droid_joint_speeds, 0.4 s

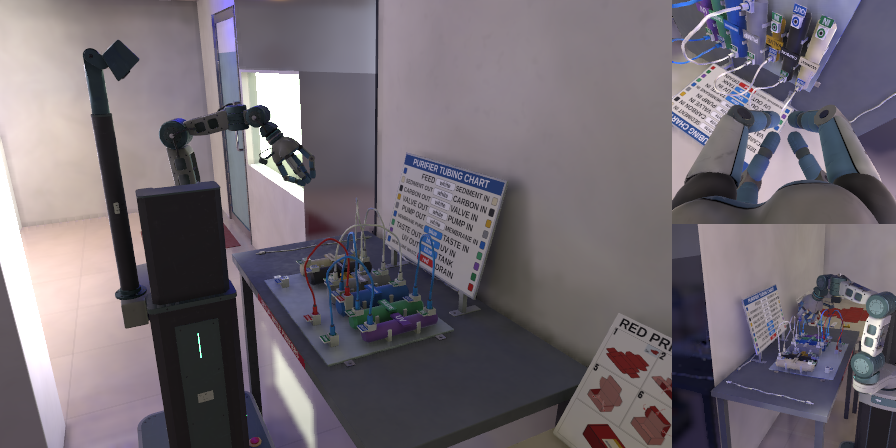R joints 28 84 -14 101 11 56 -99, 15 -439 349, -32 -51 -80, 89 -44 -8, 22, tips 0 -20 158, 20 0 157, 0 21 157, -21 0 157. Torso joints 573. Base. Camera -1531 120 728, 87 -37 -32, -40 -92 -2

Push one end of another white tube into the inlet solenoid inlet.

[0.00, 0.00, 0.00, 0.00, 0.00, 0.00, 0.00, 0.86, 0.000, 0.000, 0.000, 0.000, 0.000, 0.000, 0.000, 0.000, 0.000, 0.000, 0.000, 0.000, 0.000, 0.201, 0.000, -0.002]
